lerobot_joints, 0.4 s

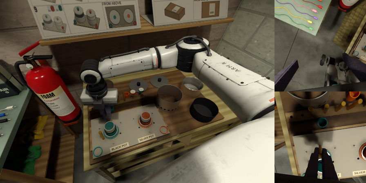R joints 85 17 -97 89 85 -82 97, 458 -34 848, 0 0 -100, -42 -91 0, 10. L joints 146 68 -112 106 -61 114 -115, 350 360 1158, 0 0 -100, 42 -91 0, 128. Torso joints 356. Base. Head -26 47. Camera 142 -35 1324, 61 -30 -73, -44 -90 0
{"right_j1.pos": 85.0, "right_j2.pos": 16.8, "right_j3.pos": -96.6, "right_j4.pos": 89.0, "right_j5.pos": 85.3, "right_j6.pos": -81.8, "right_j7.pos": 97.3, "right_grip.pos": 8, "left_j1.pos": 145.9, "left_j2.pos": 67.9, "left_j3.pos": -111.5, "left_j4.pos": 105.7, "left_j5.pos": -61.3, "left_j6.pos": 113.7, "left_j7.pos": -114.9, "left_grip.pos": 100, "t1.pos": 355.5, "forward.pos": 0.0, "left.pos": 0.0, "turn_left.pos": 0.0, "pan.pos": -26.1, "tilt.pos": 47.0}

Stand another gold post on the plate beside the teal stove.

{"right_j1.pos": 84.1, "right_j2.pos": 16.7, "right_j3.pos": -97.0, "right_j4.pos": 88.6, "right_j5.pos": 84.5, "right_j6.pos": -81.1, "right_j7.pos": 97.2, "right_grip.pos": 16, "left_j1.pos": 145.9, "left_j2.pos": 67.9, "left_j3.pos": -111.5, "left_j4.pos": 105.7, "left_j5.pos": -61.3, "left_j6.pos": 113.7, "left_j7.pos": -114.9, "left_grip.pos": 100, "t1.pos": 355.5, "forward.pos": 0.0, "left.pos": 0.0, "turn_left.pos": 0.0, "pan.pos": -26.1, "tilt.pos": 47.0}
